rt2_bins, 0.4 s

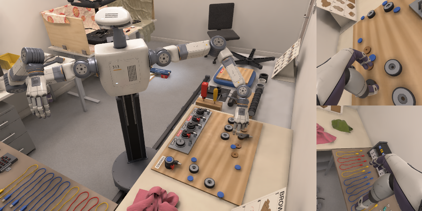R 380 -364 416, 0 0 -100, 100 0 0, 96, tips 15 -12 123, 21 106 124, 4 106 125, -13 107 122, -28 104 102. L 423 555 74, 0 -1 -100, -86 51 0, 48, tips 15 -15 124, 23 -78 125, 7 -78 125, -10 -40 66, -21 -39 59. Base. Camera 1268 -71 959, -80 17 -58, 25 97 -5

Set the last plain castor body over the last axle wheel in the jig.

0 128 128 128 128 128 128 0 128 128 128 128 128 128 128 128 128 128 128 128 128 128 128 135 150 127 129 129 133 128 128 128 128 128 128 128 128 128 128 128 128 128 128 128 128 128 128 128
